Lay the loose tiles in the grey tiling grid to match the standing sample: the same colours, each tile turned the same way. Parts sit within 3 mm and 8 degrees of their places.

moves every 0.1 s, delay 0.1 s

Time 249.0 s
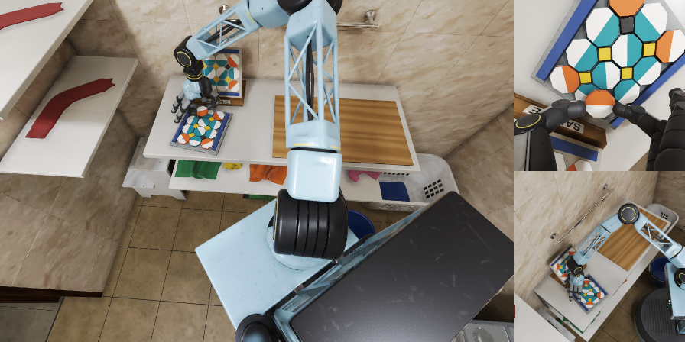C561 R438702442495600498409495459041t500467658i530618662m500532661r470618662e531568401

R484505507501492501500e489513506
R493503504501496500500e495507503
R497501501501498500500e498502501
hold
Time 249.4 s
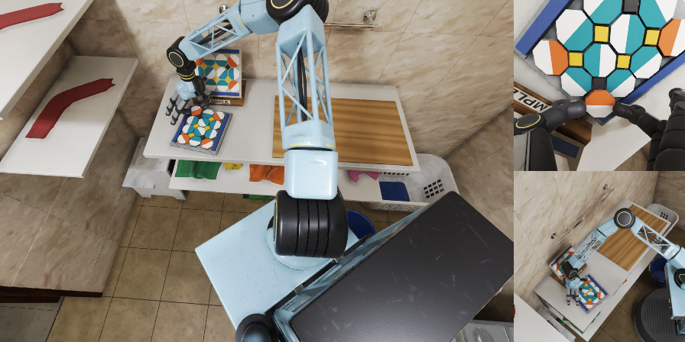C561 R432704445495600498414495449041t500467658i530618662m500532661r470618662e525576404

hold
hold
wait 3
R501500501
R501501501500501500500
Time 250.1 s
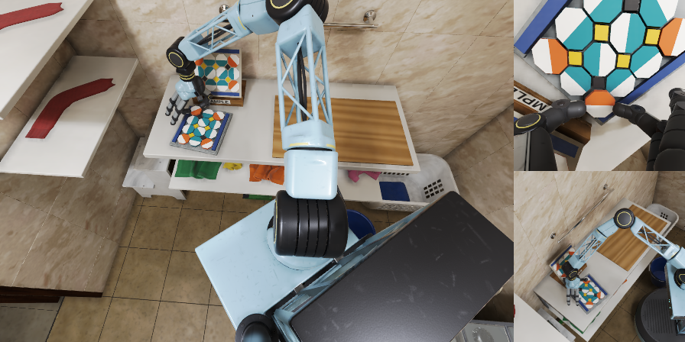C561 R432704445495600498414495449041t500467658i530618662m500532661r470618662e525576404

R501502502
R501503502500501500500
R501504501
R501504500
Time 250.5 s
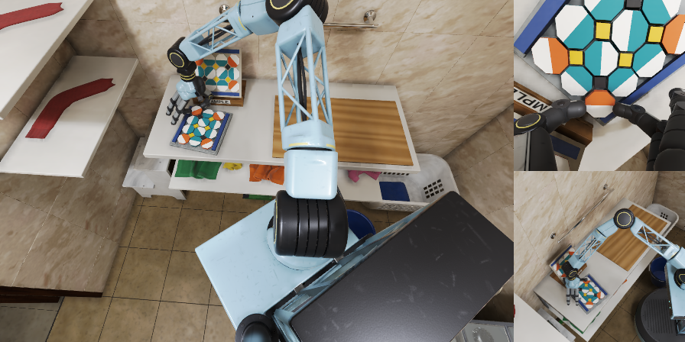C561 R432705446495600498414495450041t500467658i530618662m500532661r470618662e525576404

R500504500
R500503500
R500502500
R501501500
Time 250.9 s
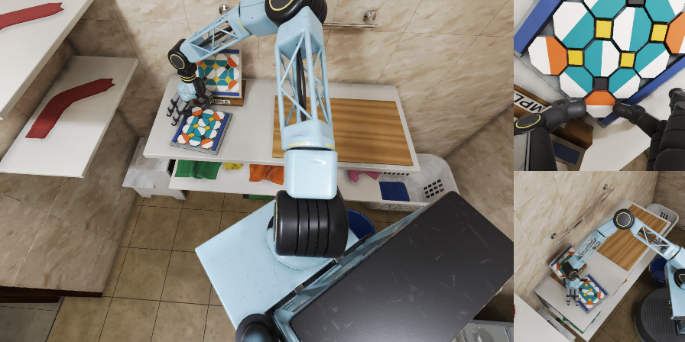C561 R432707446495600498414495450041t500467658i530618662m500532661r470618662e525577405

R500501500
hold
R500500500
hold
hold
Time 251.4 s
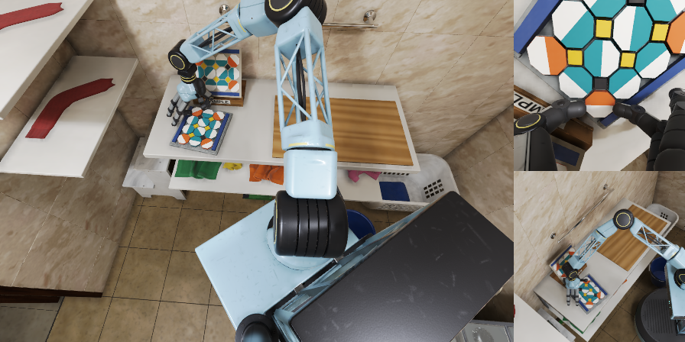C561 R432707446495600498414495450041t500467658i530618662m500532661r470618662e525577405

R500501500t500501500m500499499
Rt500501500m500499500
R500499500t500499500m500501500
R500496500
R500493499t500498500m500502500
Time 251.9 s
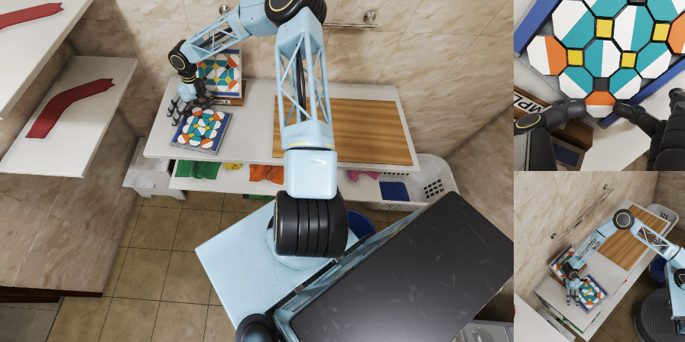C561 R432707446495600498414495450041t500467658i530618662m500532661r470618662e525577405

R500490499i500503498m500501500r500503498
R501486498t500496501i500505496m500503501r500505496
R501482496i500505496r500505496
R501481492500500499500r500504497
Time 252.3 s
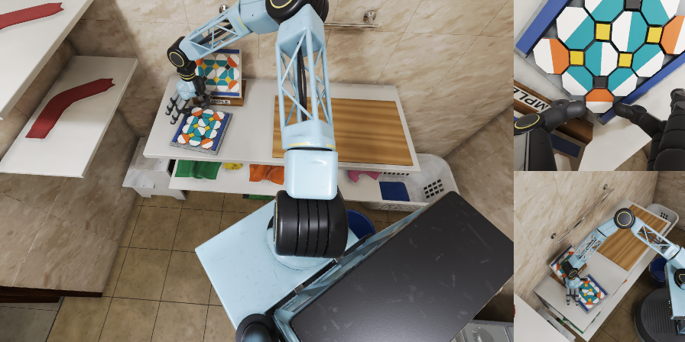C561 R433703446495600498414495450045t500465658i530621660m500534661r470620660e525575404

R502479488i500502498
R502464484501500498500e506473487
R504448481501500498500i500501499e509464481
R504443480501500498500e508462478
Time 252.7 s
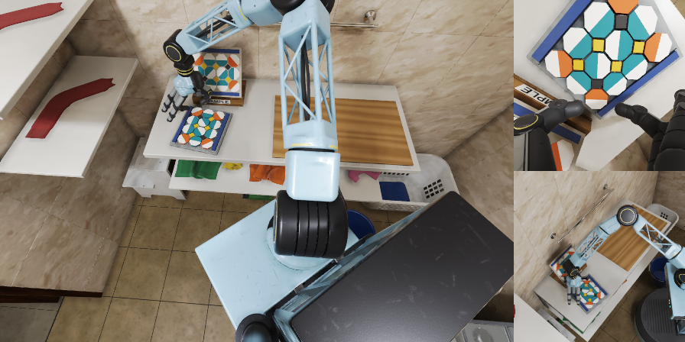C561 R433693441496600499414496450049t500463659i530623658m500535662r470624657e527566400

R504449482500500498500e507467479
R503460486499501498500e504476484
R502471491499501498500
R501483494
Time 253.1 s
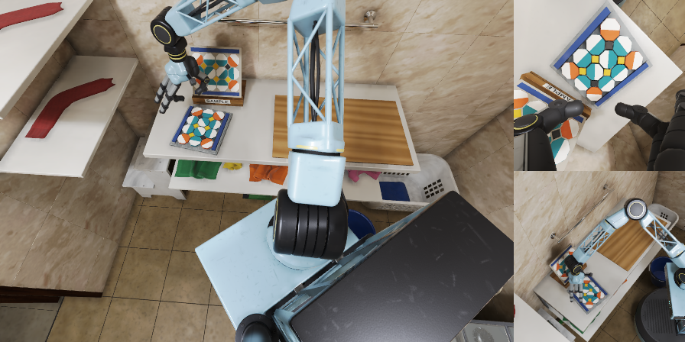C561 R435672434499600501413499450050t500463659i530624657m500535662r470624657e530552391

R500491497
hold
hold
hold
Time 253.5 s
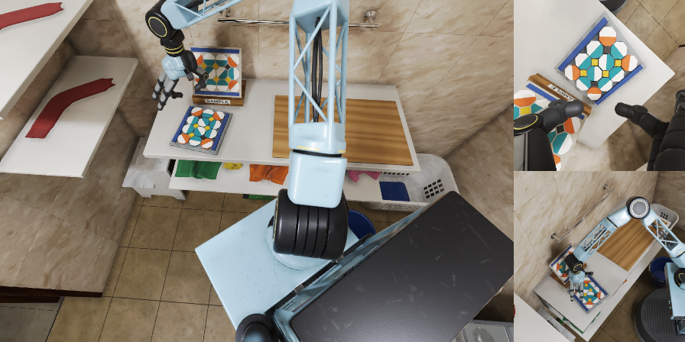C561 R435667432500600500413500450050t500463659i530624657m500535662r470624657e530549389

hold
hold
hold
hold
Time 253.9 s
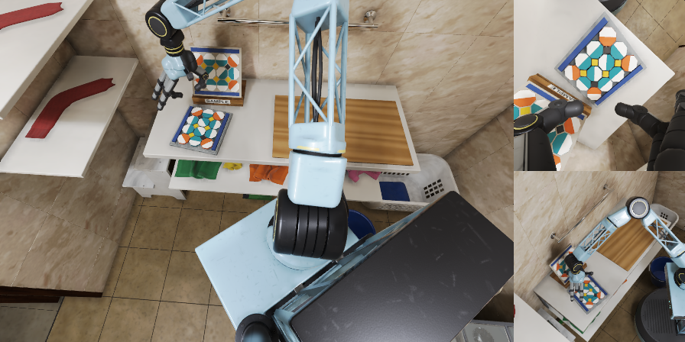C561 R435667432500600500413500450050t500463659i530624657m500535662r470624657e530549389

hold
hold
hold
hold
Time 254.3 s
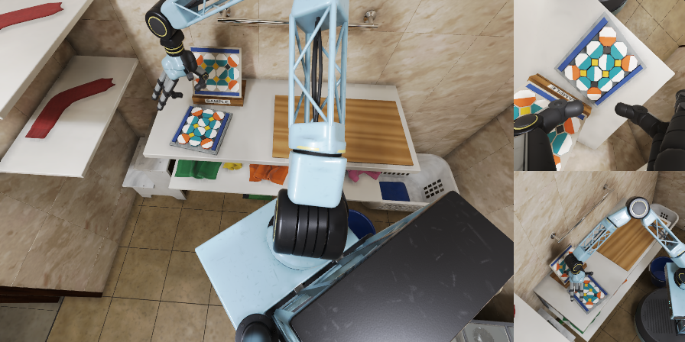C561 R435667432500600500413500450050t500463659i530624657m500535662r470624657e530549389

done
